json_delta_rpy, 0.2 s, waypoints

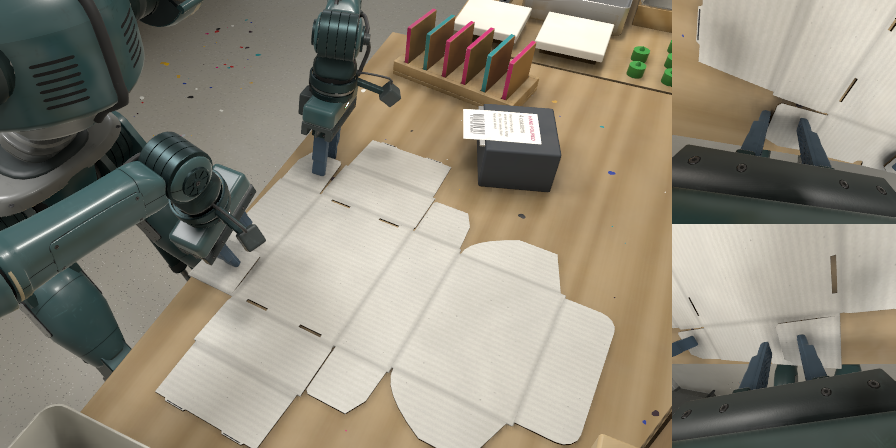R 369 -48 28, 0 37 -93, 1 -93 -37, 34. L 374 173 21, -6 -11 -99, 16 -98 10, 36. Base. Camera 776 -486 660, -35 61 -71, 87 50 0

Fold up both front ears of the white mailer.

{"right": {"position": {"x": -0.3, "y": 0.8, "z": -13.0}, "rotation": {"roll": 0.4, "pitch": 0.6, "yaw": 0.1}, "grip": 0.33}, "left": {"position": {"x": 2.8, "y": -5.3, "z": 12.7}, "rotation": {"roll": -0.5, "pitch": 4.4, "yaw": 1.1}, "grip": 0.32}, "base": {"forward": 0.0, "left": -0.2, "turn_left": 0.0}}
